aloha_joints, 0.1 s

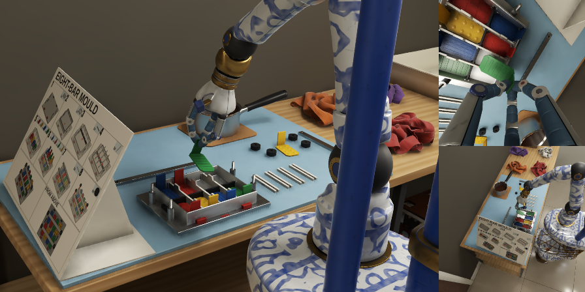R joints 4 9 7 122 19 35 -10, 476 67 131, 25 21 -94, 97 -5 24, 0, tips 0 -10 146, 5 4 146, -5 4 146. Torso joints 446. Base. Camera -595 789 701, 74 -53 -41, -57 -82 4
[0.072, 0.152, 0.118, 2.137, 0.328, 0.616, -0.181, 0.00, 0.000, -0.010, 0.146, 0.005, 0.004, 0.146, -0.005, 0.004, 0.146, 0.446, 0.000, 0.000, 0.000]

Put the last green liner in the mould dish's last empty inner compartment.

[0.075, 0.152, 0.129, 2.187, 0.360, 0.571, -0.207, 0.24, 0.000, 0.016, 0.128, -0.027, -0.015, 0.115, 0.025, -0.015, 0.116, 0.446, 0.000, 0.000, 0.000]
